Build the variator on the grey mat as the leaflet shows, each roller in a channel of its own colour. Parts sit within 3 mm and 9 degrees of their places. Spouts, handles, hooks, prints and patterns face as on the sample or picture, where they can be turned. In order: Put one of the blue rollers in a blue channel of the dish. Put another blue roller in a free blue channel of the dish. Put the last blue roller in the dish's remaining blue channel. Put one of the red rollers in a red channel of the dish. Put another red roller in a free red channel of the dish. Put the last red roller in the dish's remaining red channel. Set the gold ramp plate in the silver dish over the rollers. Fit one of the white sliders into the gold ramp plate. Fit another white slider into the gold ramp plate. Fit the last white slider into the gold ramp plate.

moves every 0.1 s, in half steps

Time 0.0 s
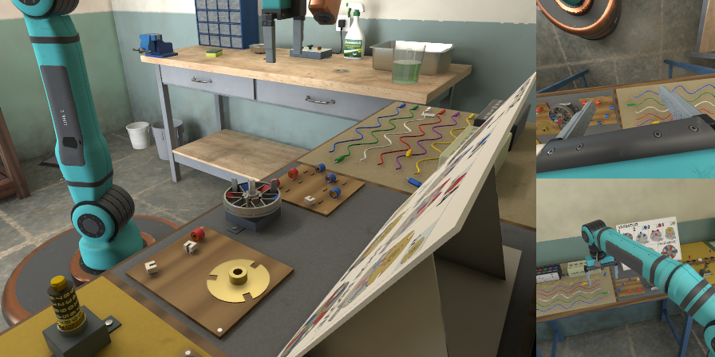C526 R507541473500600500553500585110

R498498499
R499500497
R501504492500502500460
R507518475500506500460
R517538451500512500460
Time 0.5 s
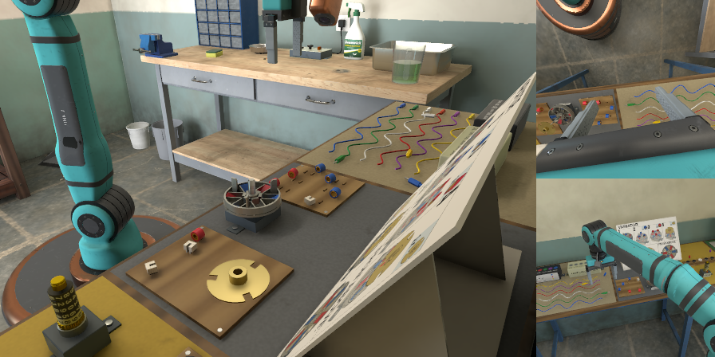C526 R507542472500600500554500584089

R530560419500520500460
R545580389500526500460
R552590368500532500460
R556596358498534499500
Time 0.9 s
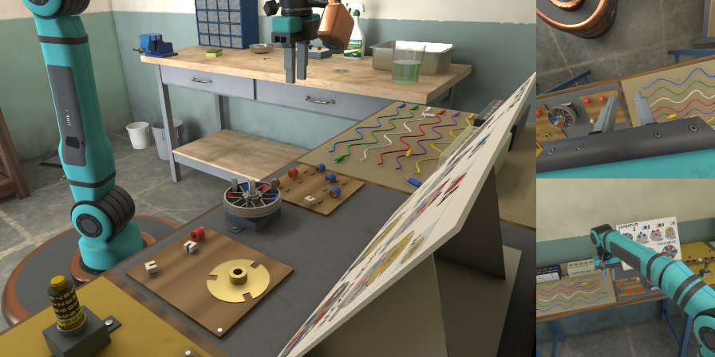C526 R513553458499600500564500577024

R552598370498532499500
R543598388498526499500
R530598419498518499500
R517598451498512499500
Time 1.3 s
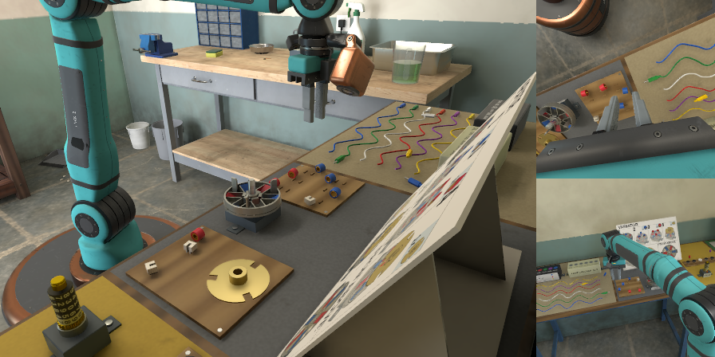C526 R520567440499600500574500567024

R507592475
R501582490
R499562496
R498542499
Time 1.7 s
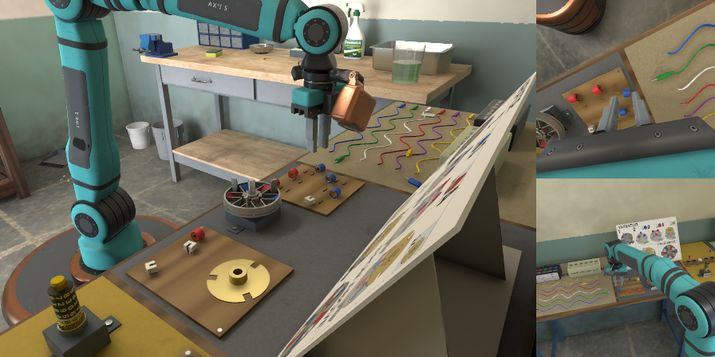C526 R522582436499600500577501564024

R498522499
hold
hold
hold
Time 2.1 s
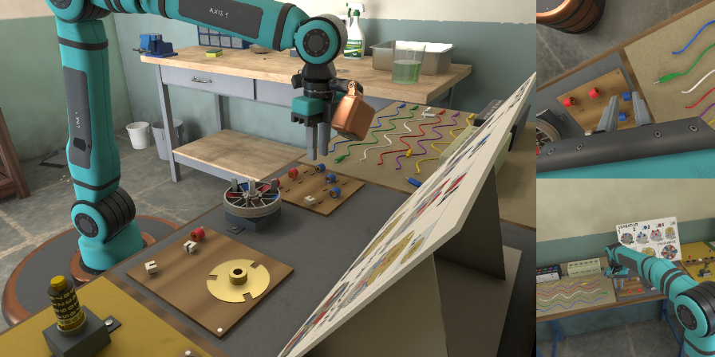C526 R522586436500600500577501564024

R497498501
hold
hold
R497496501
R496496501
hold
R497496501
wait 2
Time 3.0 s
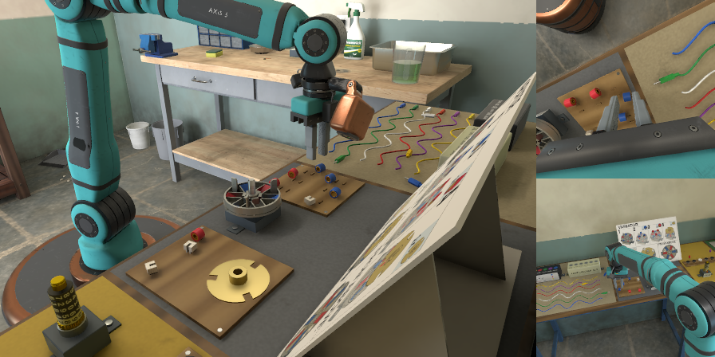C526 R522586436500600500577501564024

hold
R498504499
R498512499501502498500
R500520500
R500522500
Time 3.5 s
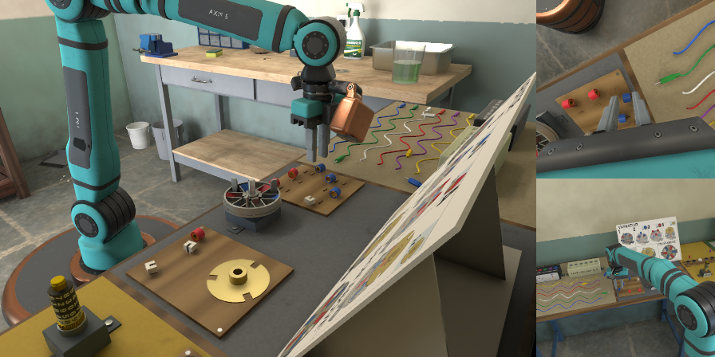C526 R522587436500600500577500564024

R500518500
R498514499
hold
hold
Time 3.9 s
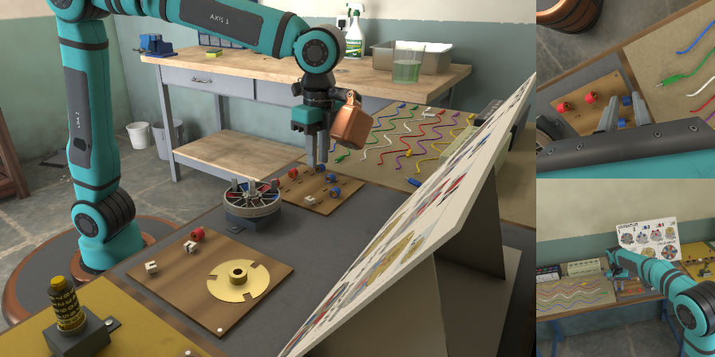C526 R522590436500600500577500563024

hold
R497498501500500500486
hold
hold
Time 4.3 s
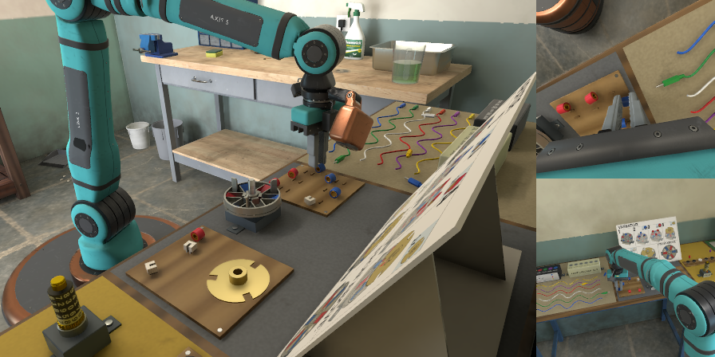C526 R522590436500600500577500563013

hold
hold
R498496499500500500496
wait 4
R500498500
hold
hold
R498490499
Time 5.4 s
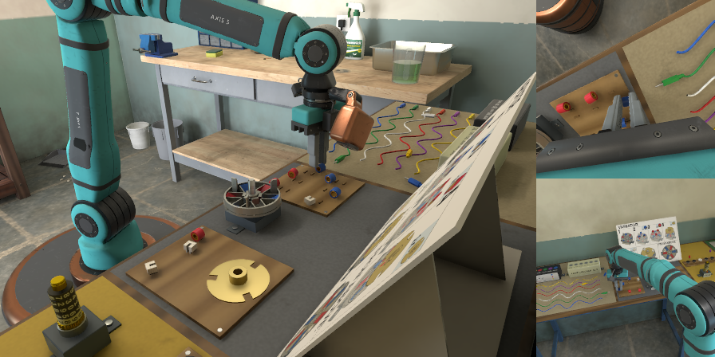C526 R522590436500600500577500563013

R495480496500498500500
R486454485500492500500
R478428467500484500500
R458406437500470500500
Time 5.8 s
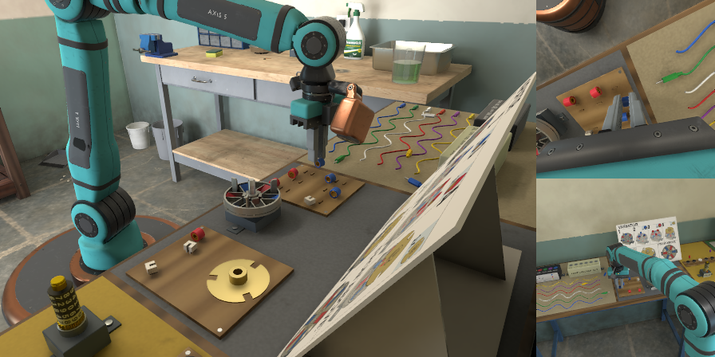C526 R521585434500600500575500566013

R439398409500456500500
R420414383500444500500
R411436367500436500500
R407464360500432500500
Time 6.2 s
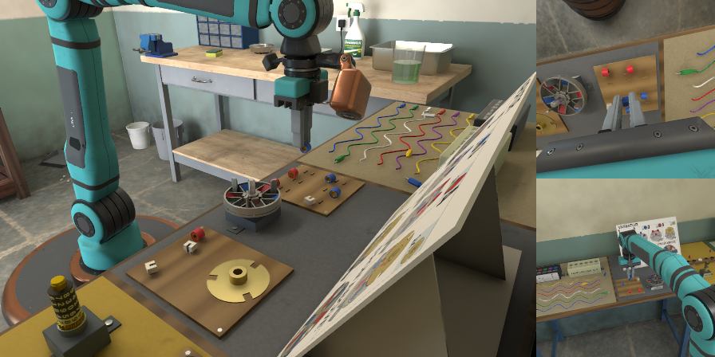C526 R511571418500600500555499584013

R409482360500432500500
R418494376497440501500
R430498397497450501500
R450506430497464501500
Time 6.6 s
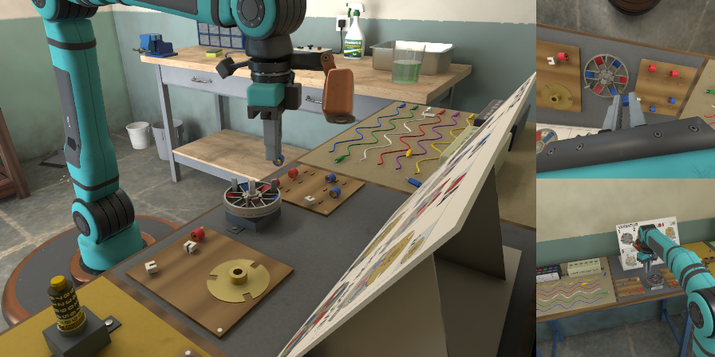C526 R498569398500600500524499597013

R470514458
R486530480500490500500
R494544494500496500500
R498544499
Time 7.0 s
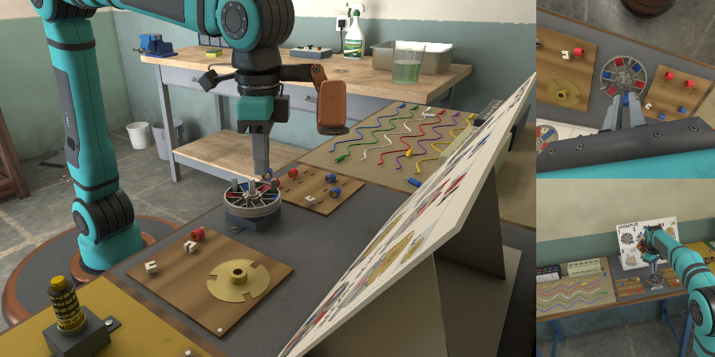C526 R494572392500600500515500599013

R499534502
R499518502
hold
hold
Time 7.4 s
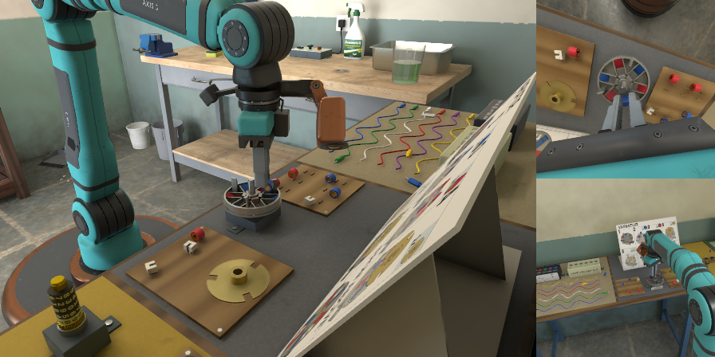C526 R494578392500600500514500599013

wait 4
R499498504
hold
hold
R499500502
R499504502
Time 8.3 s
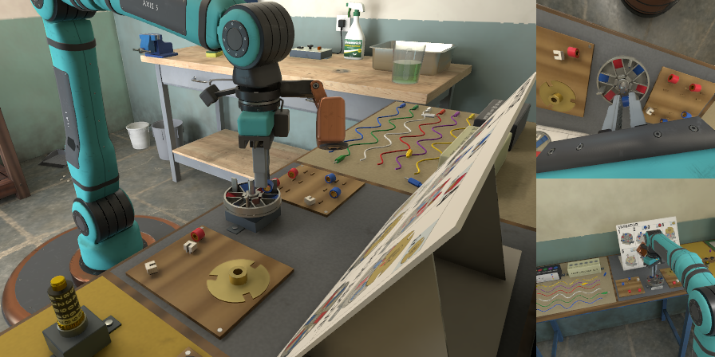C526 R494578392500600500514500599013

R497508501
R497510501
R497510501
R499510502
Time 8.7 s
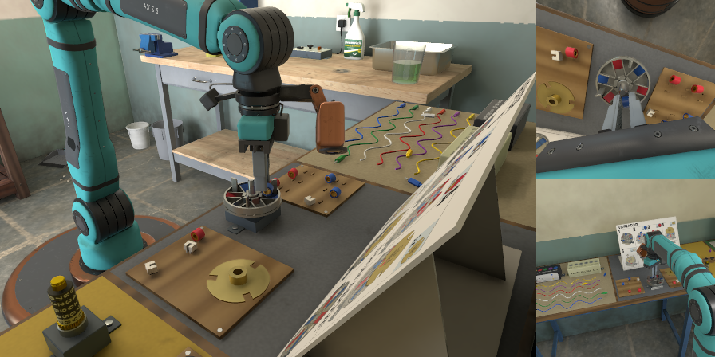C526 R494580392500600500514500599013

R499510502
R499510502
R499510502
R499508502
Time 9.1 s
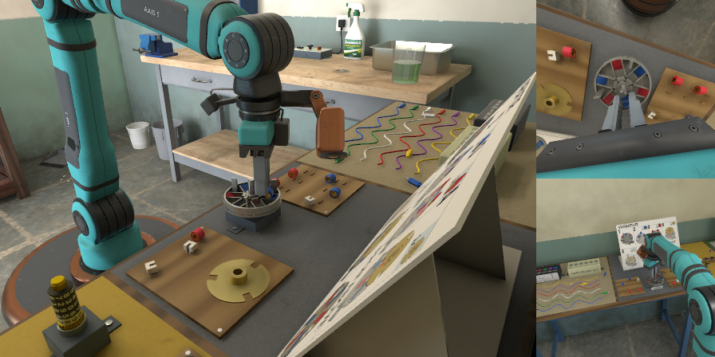C526 R494582392500600500514500599013

hold
hold
hold
R497498501500500500510
R497498501500500500504
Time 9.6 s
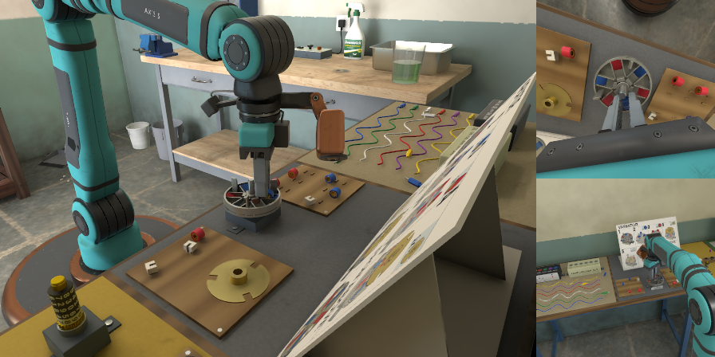C526 R494583392500600500514500599013

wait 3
R499498502
hold
hold
R499488502
R499478502
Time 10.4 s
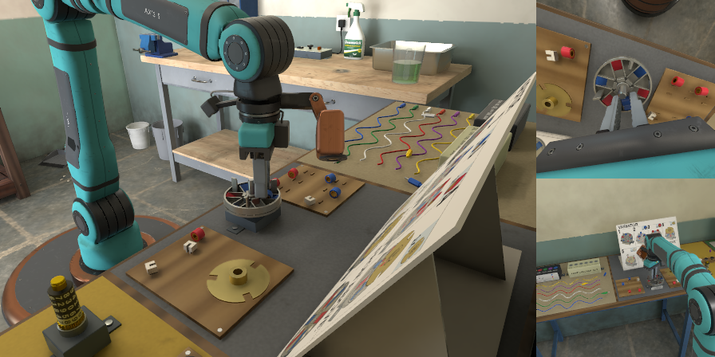C526 R494582392500600500514500599017

R499458502
R499444504500500500507
R506448506500504500500
R521462514500510500500
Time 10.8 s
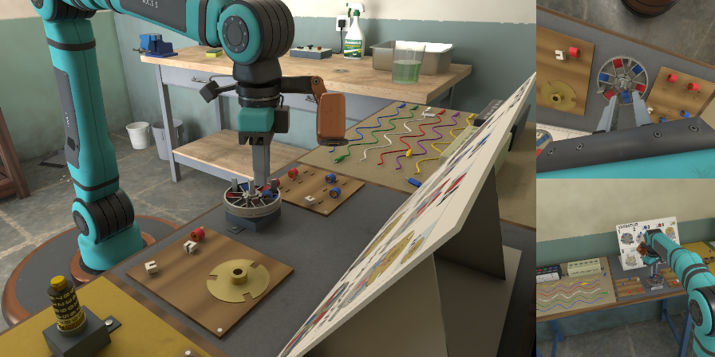C526 R494576393500600500515500599024

R550482526500522500500
R581498541500534500500
R609518557500546500500
R627540567500554500500
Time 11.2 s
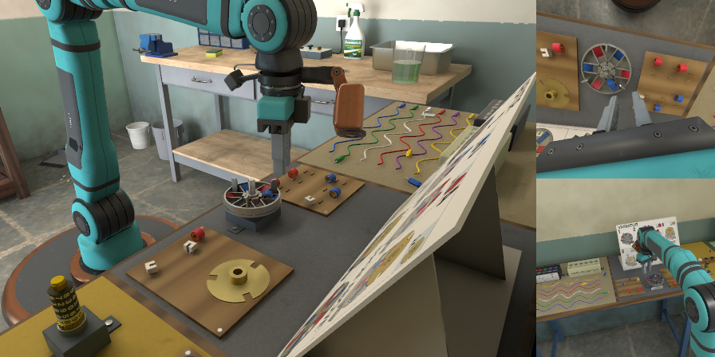C526 R504574397500600500530500595024

R625556567500552500500
R611564560500546500500
R578554544499532497500
R548536527499520497500
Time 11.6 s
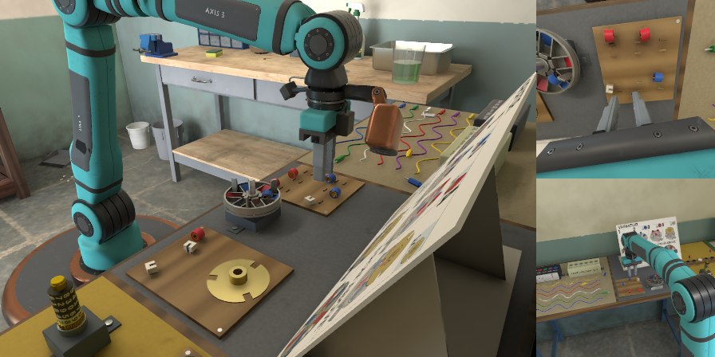C526 R523584407499600500553500585024

R521518514499510497500
hold
hold
hold
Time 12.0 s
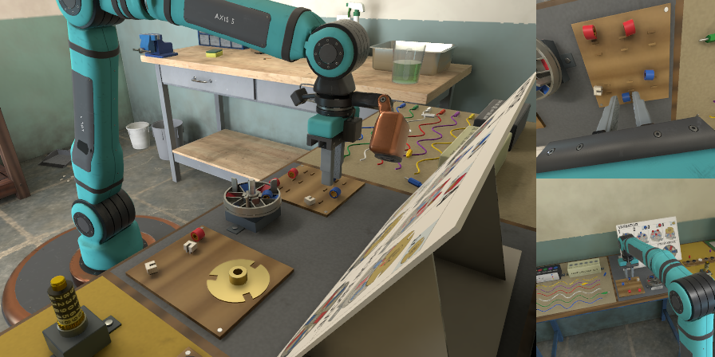C526 R526586408500600500557500582024

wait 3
R498498499
hold
hold
R498504499
R498510499
R498518499
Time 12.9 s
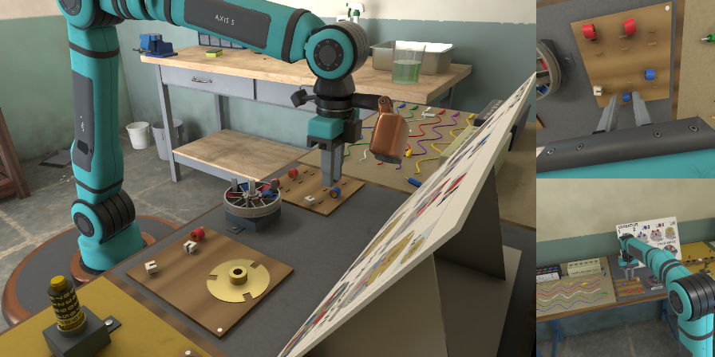C526 R526587408500600500557500582024

R498520499
R498516499
R500510500
hold
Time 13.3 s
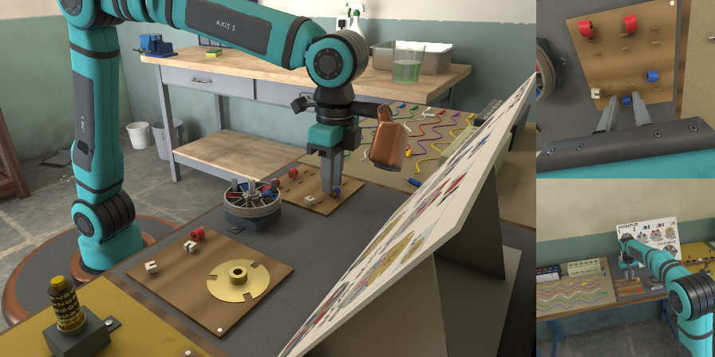C526 R526590408500600500557500582024

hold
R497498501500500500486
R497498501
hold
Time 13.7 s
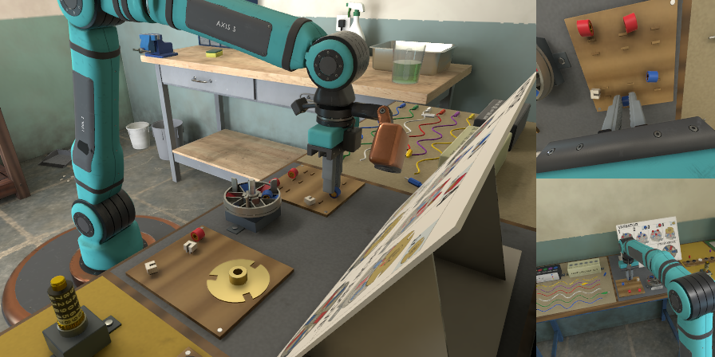C526 R526590408500600500557500582013

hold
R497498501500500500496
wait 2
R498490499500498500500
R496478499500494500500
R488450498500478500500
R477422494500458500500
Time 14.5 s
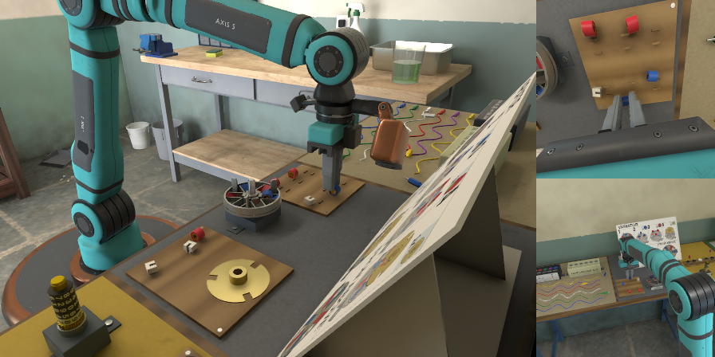C526 R525589408500600500556500583013

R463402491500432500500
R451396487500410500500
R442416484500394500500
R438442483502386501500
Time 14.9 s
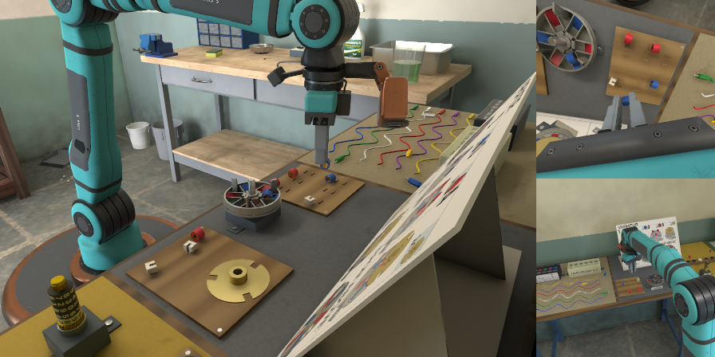C526 R520575407500600499522500598014

R436470482502382501500
R436486482500380500500
R436494482500380500500
R436496482500380500500
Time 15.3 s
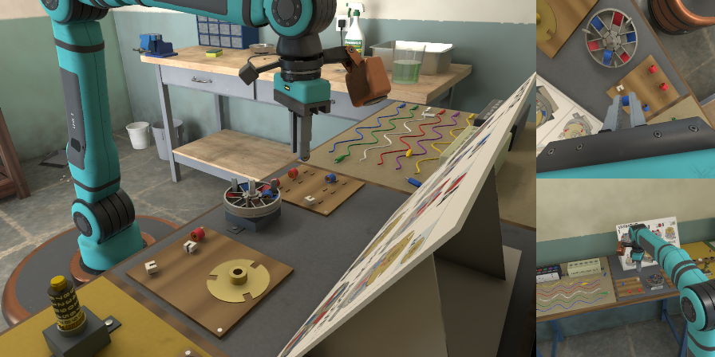C526 R509570403500600500452500588013

R436496482500380500500
R436498482500380500500
R436498484500380500500
R436498482500380500500
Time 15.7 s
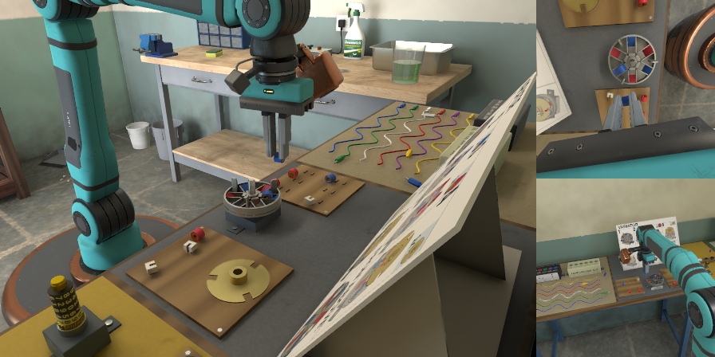C526 R501570401501600500412501548013

R438498483499384502500
R442498484499390502500
R451502487499410502500
R465512492499432502500
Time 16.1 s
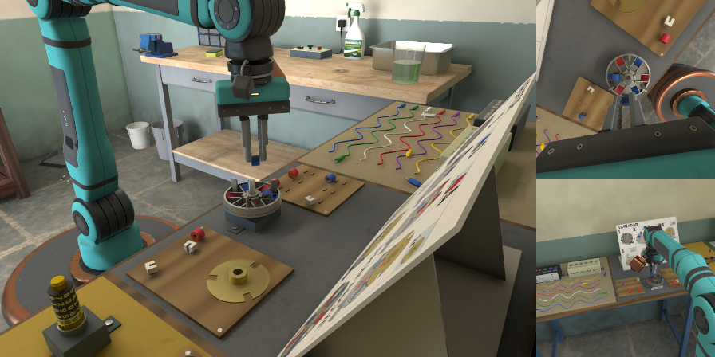C526 R490570398500600500402500481013

R479528495500458500500
R488542498
R494544500
R497534501
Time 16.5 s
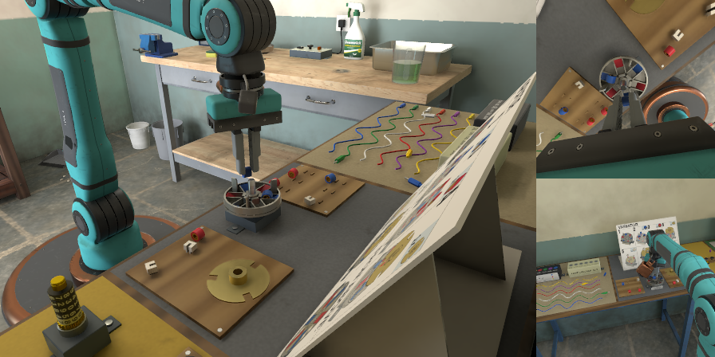C526 R488576397500600500407500464013

R499520502
hold
hold
hold
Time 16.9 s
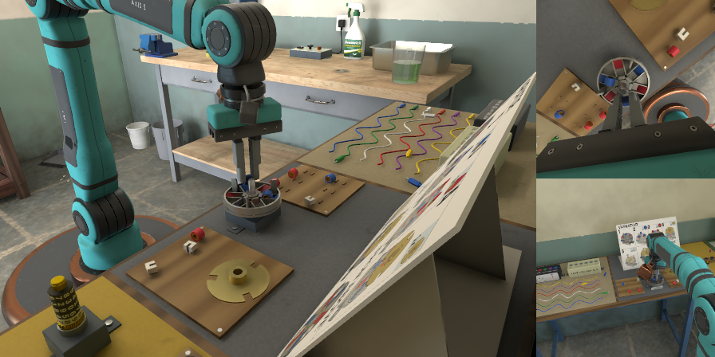C526 R488578397500600500407500463013

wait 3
R499496504
hold
hold
R497500501500498500500
R497506501
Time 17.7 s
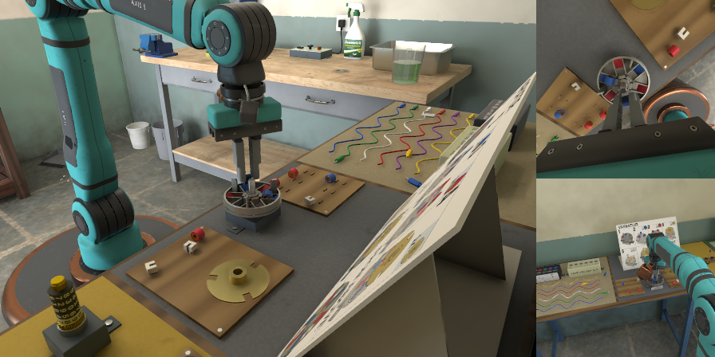C526 R488578397500600500407500463013

R497510501
R499510504
R499510504
R499508502
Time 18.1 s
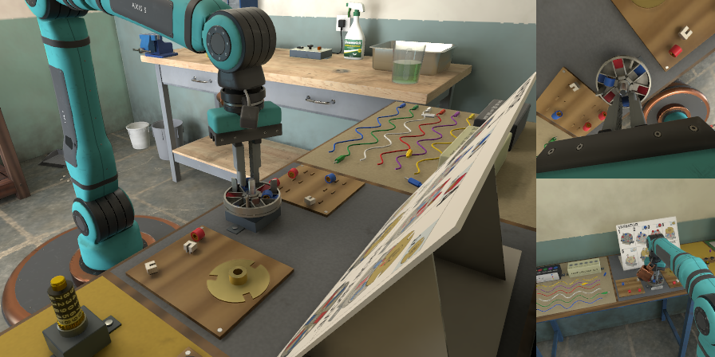C526 R488580397500600500407500463013

R497510501
R497510501
R497510501
R499508502
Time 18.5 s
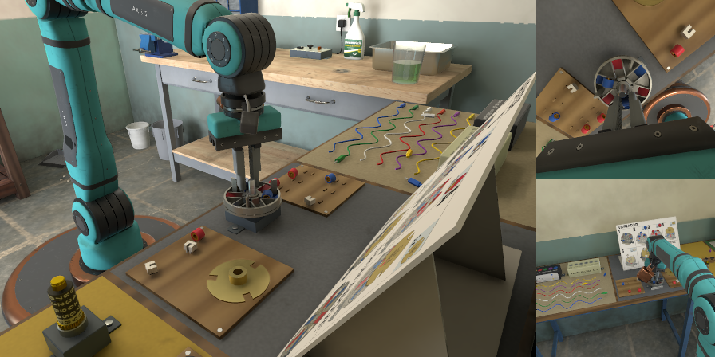C526 R488582397500600500407500463013

hold
hold
hold
hold
R497498501500500500510
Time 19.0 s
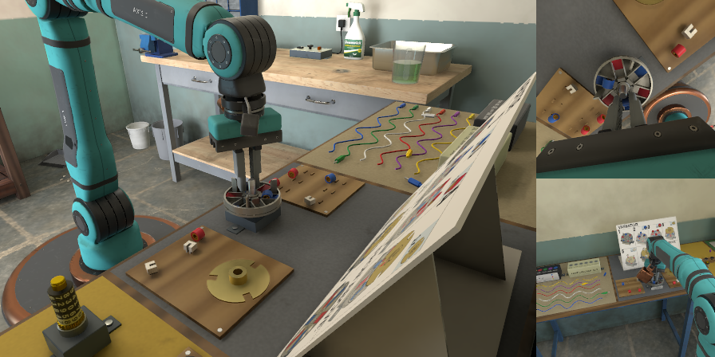C526 R488583397500600500407500463013

R497498501500500500504
hold
hold
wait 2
R499490502
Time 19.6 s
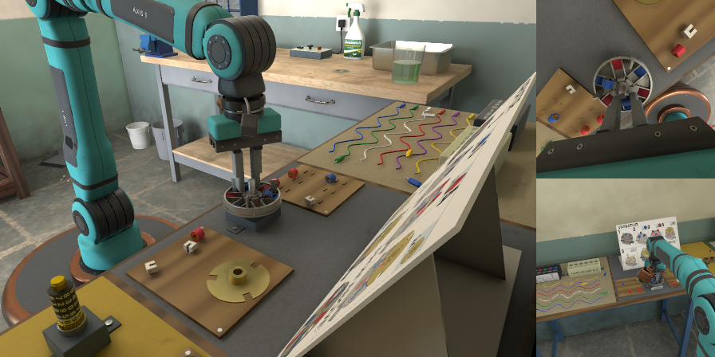C526 R488583397500600500407500463017

R499478502
R499458502
R499444502500500500507
R506446506500498500500
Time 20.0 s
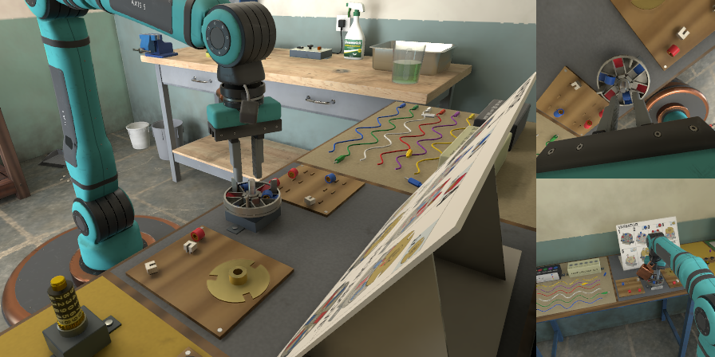C526 R488577397500600500407500463024

R517460512500496500500
R540478531500490500500
R566490548500482500500
R595498567498476499500
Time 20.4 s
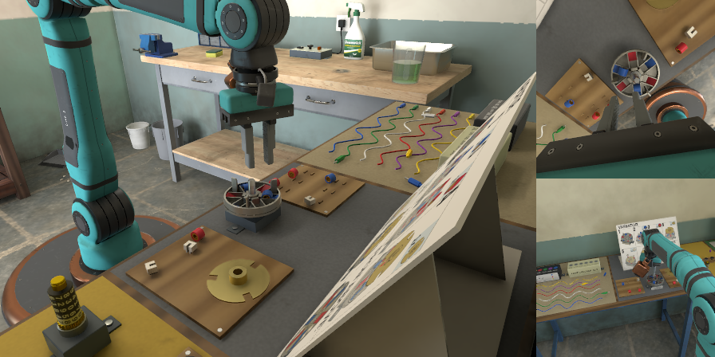C526 R494573402500600500410500457024

R615506582500470500500
R629524591500468500500
R630542594500466500500
R617558585501470498500
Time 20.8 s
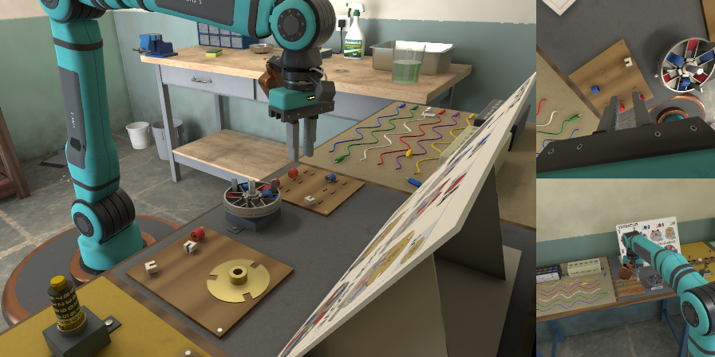C526 R514577415499600500418499442024

R598562570501474498500
R568552549501482498500
R542536532501488498500
hold
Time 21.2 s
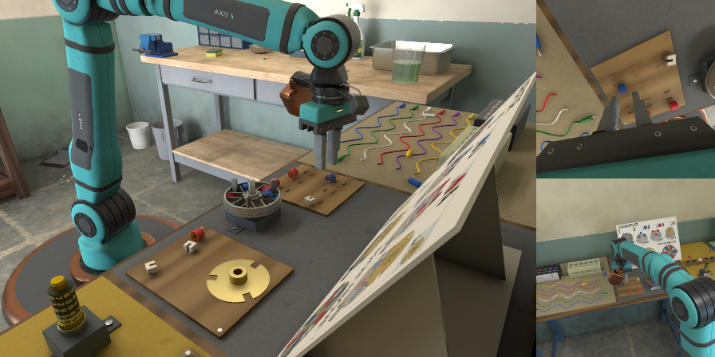C526 R525586423500600500424499434024

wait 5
R498498499
hold
hold
R498504499
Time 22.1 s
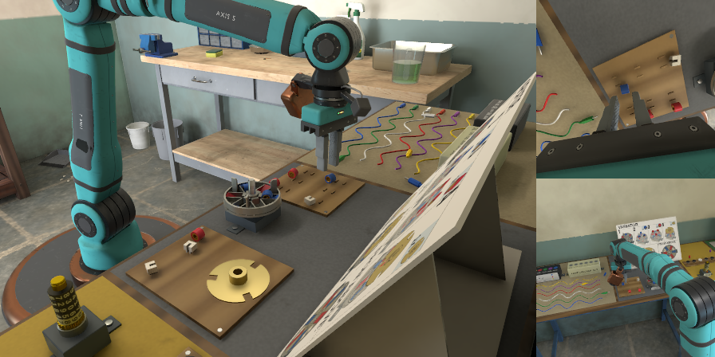C526 R526586424500600500425500434024

R496510499
R496518499
R496520499
R497518501
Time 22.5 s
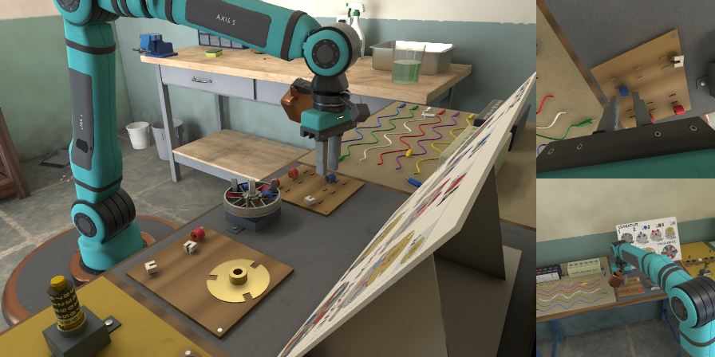C526 R526589423500600500425500434024

R497512501
hold
hold
hold
R498498499500500500486
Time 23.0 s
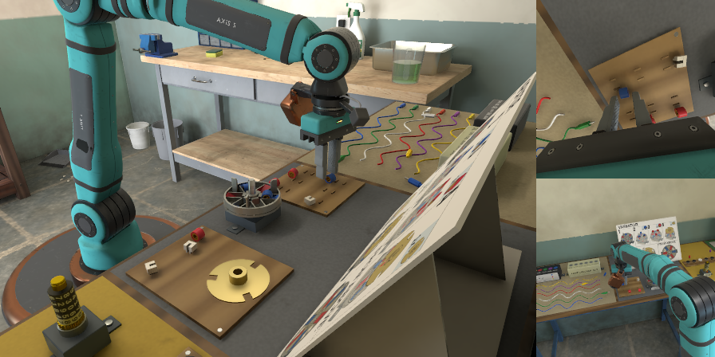C526 R526590423500600500425500434024

hold
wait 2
R500498500500500500496
hold
hold
